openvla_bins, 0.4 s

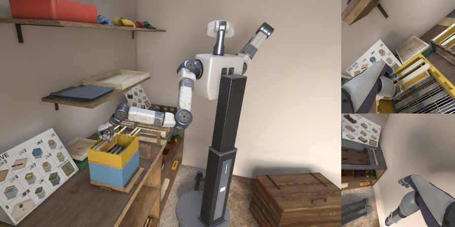R 516 -329 1951, -5 93 36, -50 -34 80, 96, tips 15 -12 123, 21 106 124, 4 106 125, -13 107 122, -28 104 102. L -359 151 1185, -6 93 36, 96 15 -22, 2, tips 15 -34 125, 16 -59 126, 7 -44 65, -10 -42 58, -22 -41 52. Base. Camera 835, 5 -93 -36

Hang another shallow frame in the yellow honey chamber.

128 128 128 128 128 128 255 128 128 128 128 128 128 128 128 128 128 128 128 128 128 128 128 130 129 128 128 128 0 128 128 128 128 128 128 128 128 128 128 128 128 128 128 128 128 128 128
